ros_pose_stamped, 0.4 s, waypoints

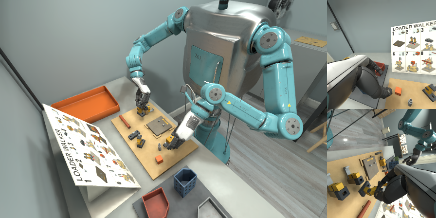R 465 -115 913, 49 9 -87, -18 98 0, 8, tips 15 31 124, 15 63 125, 6 45 63. L 507 200 973, 29 -41 -87, -82 -57 0, 30, tips 15 -16 124, 15 -78 125, 6 -44 74. Base. Camera 736 489 1465, -42 -61 -67, -80 60 -4
right_pose: {position: {x: 0.4655, y: -0.1149, z: 0.9128}, orientation: {x: -0.086, y: 0.963, z: 0.023, w: 0.256}}
right_gripper: {position: 0.0076}
right_thumb: {thumb_x: 0.0149, thumb_y: 0.0314, thumb_z: 0.1236}
right_index: {index_x: 0.0154, index_y: 0.0629, index_z: 0.1252}
right_middle: {middle_x: 0.0064, middle_y: 0.0451, middle_z: 0.0634}
left_pose: {position: {x: 0.5073, y: 0.2003, z: 0.9728}, orientation: {x: 0.856, y: -0.448, z: 0.230, w: 0.119}}
left_gripper: {position: 0.0301}
left_thumb: {thumb_x: 0.0152, thumb_y: -0.0156, thumb_z: 0.1245}
left_index: {index_x: 0.0153, index_y: -0.0778, index_z: 0.1255}
left_middle: {middle_x: 0.0063, middle_y: -0.0436, middle_z: 0.0745}
base: {forward: 0.0000, left: 0.0000, turn_left: 0.000}

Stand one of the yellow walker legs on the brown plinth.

right_pose: {position: {x: 0.4531, y: -0.0863, z: 0.9179}, orientation: {x: -0.334, y: 0.907, z: 0.089, w: 0.242}}
right_gripper: {position: 0.0000}
right_thumb: {thumb_x: 0.0161, thumb_y: 0.0448, thumb_z: 0.1194}
right_index: {index_x: 0.0177, index_y: 0.0492, index_z: 0.1203}
right_middle: {middle_x: 0.0064, middle_y: 0.0451, middle_z: 0.0633}
left_pose: {position: {x: 0.5074, y: 0.2004, z: 0.9728}, orientation: {x: 0.856, y: -0.448, z: 0.230, w: 0.119}}
left_gripper: {position: 0.0302}
left_thumb: {thumb_x: 0.0153, thumb_y: -0.0157, thumb_z: 0.1245}
left_index: {index_x: 0.0152, index_y: -0.0782, index_z: 0.1256}
left_middle: {middle_x: 0.0060, middle_y: -0.0436, middle_z: 0.0749}
base: {forward: 0.0000, left: -0.0001, turn_left: 0.000}
